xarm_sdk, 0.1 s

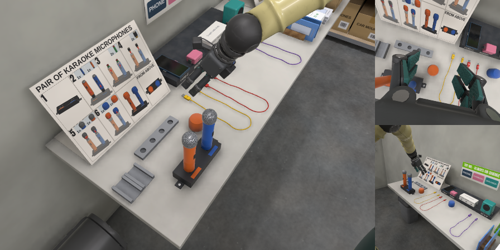R 766 56 233, 47 16 -87, 31 -95 -1, 82. Base. Camera 287 469 815, 49 -38 -79, -61 -79 1
arm.set_servo_cartesian([765.9, 55.8, 233.1, -179.7, -29.5, 17.7])
arm.set_gripper_position(622)
base.move(0.0, 0.0, 0.0)

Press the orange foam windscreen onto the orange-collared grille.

arm.set_servo_cartesian([769.8, 54.4, 179.5, -179.6, -36.5, 22.0])
